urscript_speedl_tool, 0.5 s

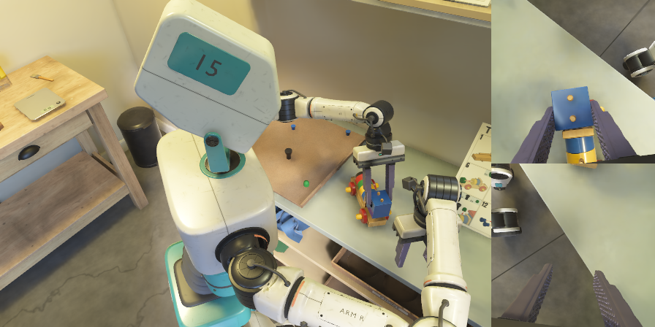R 317 856 476, 0 100 0, 99 0 11, 60. L 288 878 692, 4 94 -34, -99 0 -12, 50. Base. Camera 987, -8 70 71, 99 12 0

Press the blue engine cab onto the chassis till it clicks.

speedl(in_tool([0.000, 0.000, 0.000, 0.00, 0.00, 0.00]), a=5) # right
rq_move(135) # right
speedl(in_tool([-0.014, 0.006, 0.014, -0.01, 0.00, 0.05]), a=5) # left
rq_move(176) # left
set_base([0.000, 0.000, 0.000])
